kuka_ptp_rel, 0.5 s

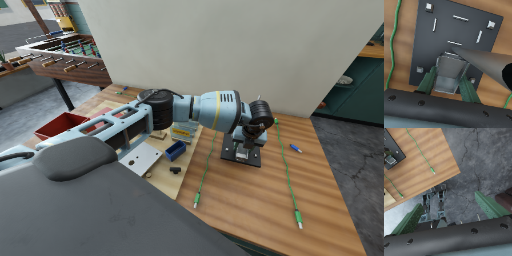R joints 148 54 -86 107 -57 114 -120, 378 -281 406, -1 0 -100, 0 -100 0, 110. L joints 99 13 -89 75 -108 84 -101, 569 51 37, 13 4 -99, 29 -96 0, 46. Torso joints 453. Base. Head 32 45. Camera 154 43 520, 60 37 -71, 53 -85 0

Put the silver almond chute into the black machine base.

R: PTP_REL {A1 0.10, A2 0.12, A3 0.06, A4 0.16, A5 0.10, A6 0.03, A7 0.08}
L: PTP_REL {A1 0.03, A2 -0.18, A3 -0.07, A4 -0.18, A5 0.07, A6 0.21, A7 -0.06}
L: GRIP(59.0)
